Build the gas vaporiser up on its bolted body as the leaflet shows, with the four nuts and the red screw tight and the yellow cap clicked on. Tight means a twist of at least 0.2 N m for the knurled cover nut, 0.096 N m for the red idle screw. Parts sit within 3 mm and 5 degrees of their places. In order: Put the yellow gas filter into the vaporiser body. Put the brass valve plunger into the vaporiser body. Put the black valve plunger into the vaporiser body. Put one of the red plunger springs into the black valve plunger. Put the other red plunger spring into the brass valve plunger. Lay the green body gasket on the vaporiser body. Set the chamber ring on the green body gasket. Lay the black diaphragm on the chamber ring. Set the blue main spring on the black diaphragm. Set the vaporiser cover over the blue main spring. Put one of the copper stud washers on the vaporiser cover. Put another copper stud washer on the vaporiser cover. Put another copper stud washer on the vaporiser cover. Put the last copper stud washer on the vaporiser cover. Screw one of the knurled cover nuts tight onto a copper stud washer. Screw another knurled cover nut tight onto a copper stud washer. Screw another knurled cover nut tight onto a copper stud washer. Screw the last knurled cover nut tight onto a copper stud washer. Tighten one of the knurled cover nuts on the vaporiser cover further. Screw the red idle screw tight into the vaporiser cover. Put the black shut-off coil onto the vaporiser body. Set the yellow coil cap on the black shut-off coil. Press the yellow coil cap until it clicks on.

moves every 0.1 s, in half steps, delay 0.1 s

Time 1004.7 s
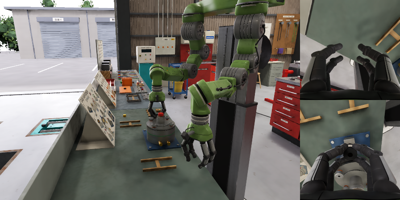C516 R511606528500600500600500499009t519488646i518513646m482514646r482487646e565548583 L545606414500600500435500576037t519527646i518474647m482474647r482527646e594541473

R500522502
R502524502
R502524502
R502520502
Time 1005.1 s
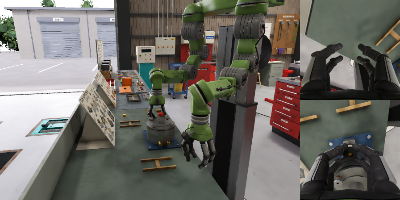C516 R511610528500600500600500499009t519488646i518513646m482514646r482487646e565549583 L545606414500600500435500576037t519527646i518474647m482474647r482527646e594541473

R502512502
hold
hold
hold
R500500502t499514493i500480490m500479490r500519490
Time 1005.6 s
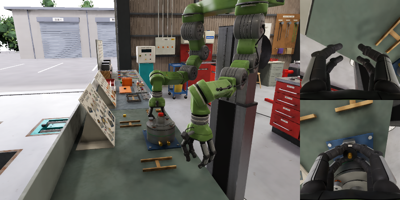C516 R511613528500600500600500499009t520488646i518513646m482514646r482487646e565550583 L545606414500600500435500576037t519527646i518474647m482474647r482527646e594541473

Rt499504497i500492496m500491496r500508496
R500498502500498500500t499492500i500505500m500505500r500494500
Rt499488501i500511501m500510501r500490501
Rt499489501i500511501m500511501r500489501
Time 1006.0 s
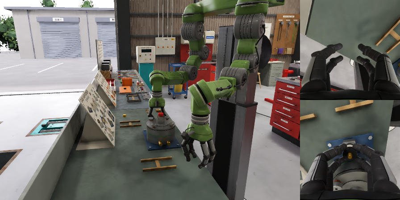C516 R511613528500600500600500500016t519484646i518516646m482516646r482484646e565550583 L545606414500600500435500576037t519527646i518474647m482474647r482527646e594541473

R500494502m500507501r500493501
R496470503t500499500i500503500m500502500r500498500
R484446503500502500500i500500499
R450456506500506500500i500499500
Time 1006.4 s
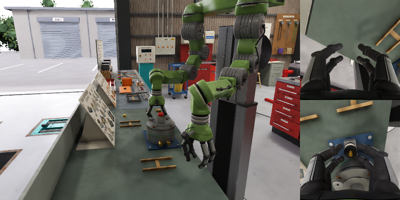C516 R510609528500600500600500500033t518475647i518525647m482524647r482476647e565550583 L545606414500600500435500576037t519527646i518474647m482474647r482527646e594541473

R416484509500510500500
R398504520500510500500
R401510536500512500500e444490476
R416512560500512502500
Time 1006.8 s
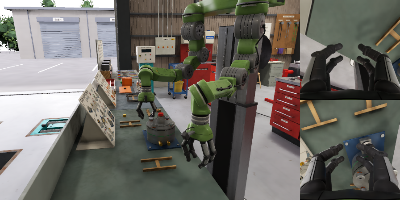C516 R493606530501600500600499494032t519476647i518524647m482524647r482476646e556547577 L545606414500600500435500576037t519527646i518474647m482474647r482527646e594541473

R435512582500512502500
R452514595500510502500
R461516602500510502500
R463516603500512502500
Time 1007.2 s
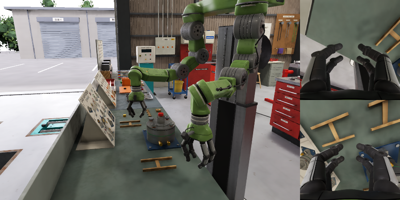C516 R480609547501600499599499486032t519476647i518524647m482524647r482476646e550547578 L545606414500600500435500576037t519527646i518474647m482474647r482527646e594541473

R465516603502512502500
R461516600502510502500
R454516597502510502500
R443516591500512502500
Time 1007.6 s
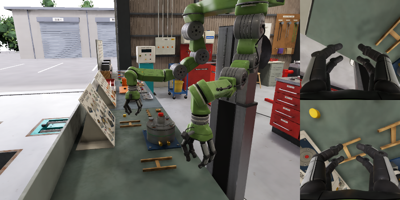C516 R472612567500600500598500478032t519476647i518524647m482524647r482476646e548548583 L545606414500600500435500576037t519527646i518474647m482474647r482527646e594541473

R435516584500512500500
R432514577502512500500
R436516570502510502500
R455524552502508502500
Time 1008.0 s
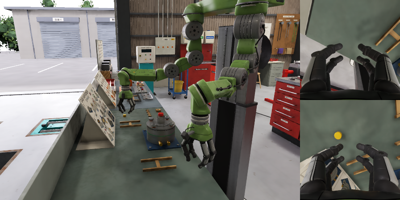C516 R458616584501600500595499470032t519476647i518524647m482524647r482476646e536547586 L545606414500600500435500576037t519527646i518474647m482474647r482527646e594541473

R475528529
R492518510500502502500
R500506502
hold
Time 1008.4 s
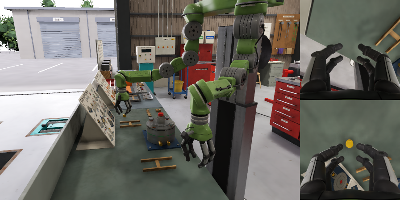C516 R453621590501600500594499467032t519476647i518524647m482524647r482476646e529546589 L544606414500600500435500576037t519527646i518474647m482474647r482527646e594541473

R502498500500500502500
R500500500
R500514500
R500526498
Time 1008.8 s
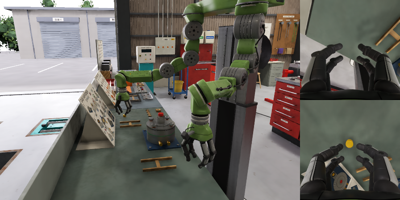C516 R453621590500600500594500467032t519476647i518524647m482524647r482476646e530547589 L545606414500600500435500576037t519527646i518474647m482474647r482527646e594541473

R502528498
R502520500
hold
R502502502
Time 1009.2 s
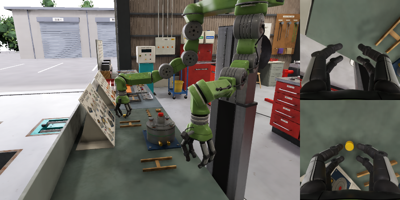C516 R453626589500600500594500467032t519476647i518524647m482524647r482476646e529548588 L544606414500600500435500576037t519527646i518474647m482474647r482527646e594541473

hold
hold
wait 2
R500498500
R500498498
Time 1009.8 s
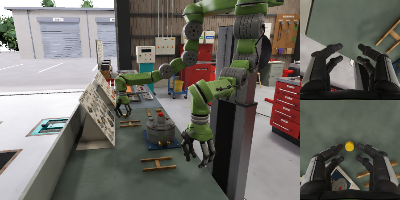C516 R453627590500600500594500467032t519476647i518524647m482524647r482476646e529548589 L545606414500600500435500576037t519527646i518474647m482474647r482527646e594541473

hold
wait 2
Rt500505500i500495500m500495500r500504500
R502498502
Rt500505500i500495500m500495500r500504500
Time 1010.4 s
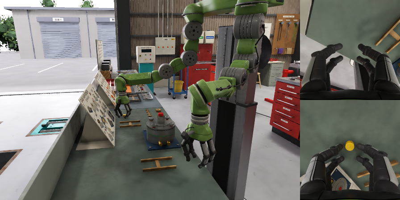C516 R453627589500600500594500467029t519477647i518523647m482523647r482477646e528548588 L545606414500600500435500576037t519527646i518474647m482474647r482527646e594541473

Rt500505500i500495500m500495500r500504500
Rt500505500i500495500m500495500r500504500
Rt500501500i500499500m500495500r500504500
Rt500499499m500495500r500504500
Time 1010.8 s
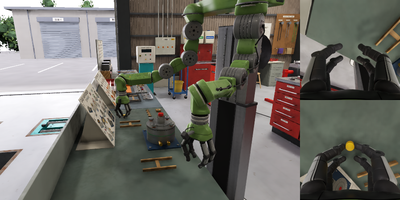C516 R453627589500600500594500467019t519483647i518518647m482517647r482482646e529548588 L545606414500600500435500576037t519527646i518474647m482474647r482527646e594541473

Rm500495500r500504500
Rm500495500r500504500
Rm500495500r500504500
Rt500499500m500495499r500504500
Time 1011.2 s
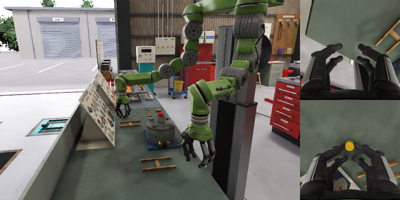C516 R453627589500600500594500467020t519482646i518518647m482510647r482487646e529548588 L545606414500600500435500576037t519527646i518474647m482474647r482527646e594541473

Rm500494499r500505500
Rm500496500r500505500
Rr500505500
Ri500497499r500502499
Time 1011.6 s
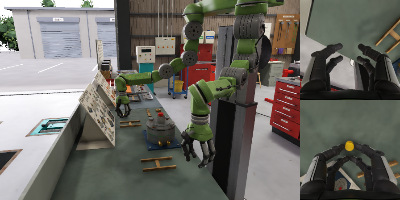C516 R453627589500600500594500467021t519481646i518518647m482505646r482491647e529548588 L545606414500600500435500576037t519527646i518474647m482474647r482527646e594541473

Rt500506499i500489497m500491496r500509496
Rt500502501i500497500m500498500r500503500
Rt500502499i500497499m500495498r500505498
Rt500508497i500490496m500487494r500512494
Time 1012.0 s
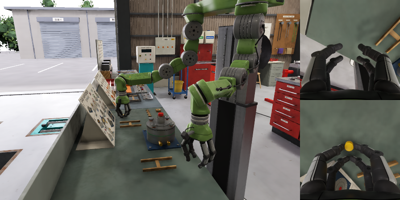C516 R453627589500600500594500467018t519481647i518515647m482505647r482492647e529548588 L545606414500600500435500576037t519527646i518474647m482474647r482527646e594541473

Rt500513495i500482492m500480489r500519490
R506486499500502500500t500513495i500481492m500479489r500520490
R511464494500504500500t500513495i500481492m500479489r500520490e511488496
R526452475500518502500
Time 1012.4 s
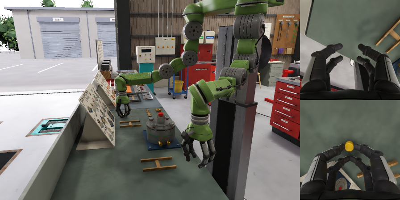C516 R453626589500600500594500466015t519483646i518514646m482504647r482494646e529548588 L544606414500600500435500576037t519527646i518474647m482474647r482527646e594541473

R551456447500544500500
R569466427500564498500
R576468420500572498500
R577470417500574498500
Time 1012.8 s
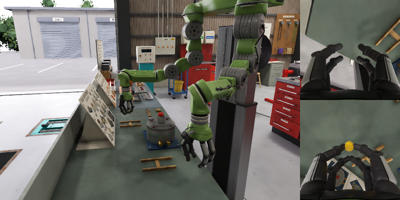C516 R461617580499600500582501443015t519483646i518514646m482504647r482493646e539548586 L545606414501600500435500576037t519527646i518474647m482474647r482527646e594541473

R576470420500574498500
R573472418500572498500
R569470417500572498500
R566470411498574498500
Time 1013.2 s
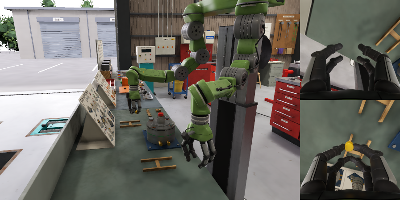C516 R476611563499600501543501410015t519483646i518514646m482504647r482493646e552551583 L545606414500600500435500576037t519527646i518474647m482474647r482527646e594541473

R559470407498574498500
R559470407498572498500
R562470410498572498500
R572472422498572498500
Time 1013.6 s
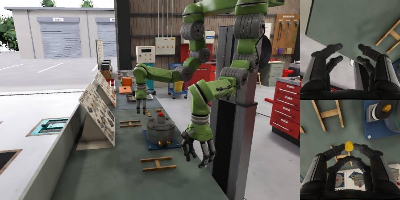C516 R489604545499600501493501400015t519483646i518514646m482504647r482493646e557552581 L545606414500600500435500576037t519527646i518474647m482474647r482527646e594541473

R584476440500570498500e527500503
R578490462500560498500
R553512479498542498500
R527522491498524498500
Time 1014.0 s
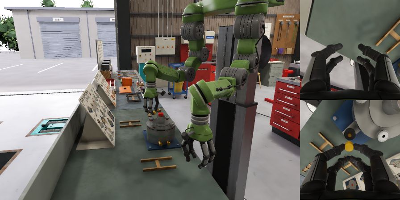C516 R504600532499600501448501414015t519483646i518514646m482504647r482493646e562552581 L545606414500600500435500576037t519527646i518474647m482474647r482527646e594541473

R508514498500510498500
R500504500
hold
hold
